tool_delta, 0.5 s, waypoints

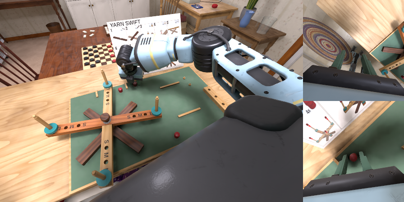R -92 480 512, 4 96 29, 99 0 -14, 35. L -405 288 -49, 1 100 1, 64 -1 77, 49. Base. Head -30 51. Camera 1311, 0 78 62, 100 0 0

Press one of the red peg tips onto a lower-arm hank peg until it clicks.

R500500500500500500495 L500500500 B500500500
